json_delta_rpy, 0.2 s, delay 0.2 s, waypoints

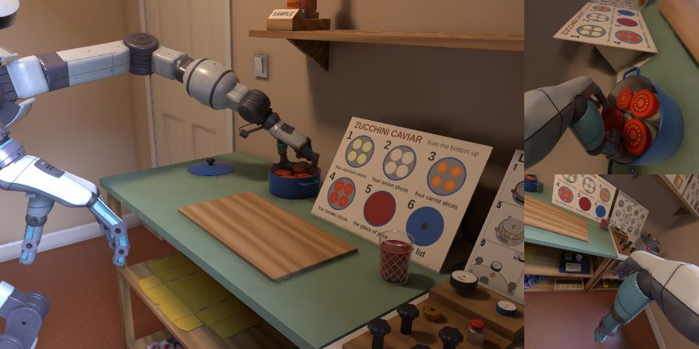R 491 -490 186, 0 0 -100, 100 0 0, 119, tips 21 -14 152, 30 130 154, 6 130 155. L 985 277 71, 31 25 -92, -81 58 -11, 31, tips 24 -23 137, 24 -94 139, 9 -55 84. Base. Camera 731 -1199 543, 8 95 -32, 100 -9 0

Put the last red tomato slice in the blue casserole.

{"right": {"position": {"x": -0.1, "y": -0.1, "z": 0.3}}, "left": {"position": {"x": 2.2, "y": 1.8, "z": -8.0}, "rotation": {"roll": 0.0, "pitch": -0.2, "yaw": 0.0}, "grip": 0.24, "thumb": {"thumb_x": -0.8, "thumb_y": -1.3, "thumb_z": 0.2}, "index": {"index_x": 0.0, "index_y": 1.7, "index_z": -0.5}, "middle": {"middle_x": 0.0, "middle_y": 0.0, "middle_z": 0.1}}, "base": {"forward": 0.1, "left": 0.1, "turn_left": 0.0}}
